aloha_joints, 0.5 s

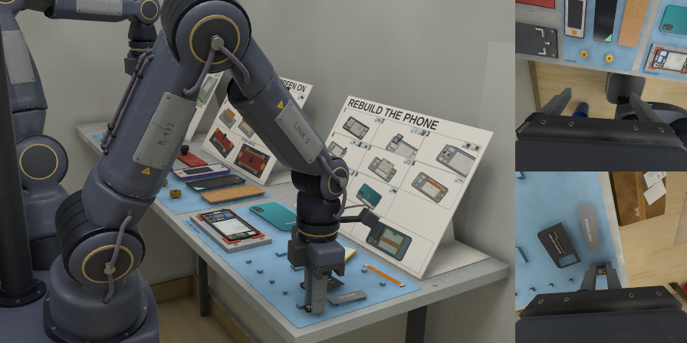R joints 7 20 -5 117 -27 42 22, 380 -296 15, 0 0 -100, -24 -97 0, 17. L joints -5 -3 -11 96 -21 85 -5, 356 345 241, 0 0 -100, 0 -100 0, 110. Torso joints 508. Base. Camera -146 -949 515, 51 80 -31, 85 -53 0
[-0.089, -0.046, -0.200, 1.673, -0.359, 1.480, -0.085, 1.00, 0.126, 0.343, -0.095, 2.047, -0.475, 0.736, 0.382, 0.16, 0.508, 0.000, 0.000, 0.000]

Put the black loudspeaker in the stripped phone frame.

[-0.089, -0.045, -0.201, 1.672, -0.358, 1.480, -0.085, 1.00, -0.057, 0.357, -0.022, 2.007, -0.463, 0.846, 0.545, 0.12, 0.508, 0.000, 0.000, 0.000]
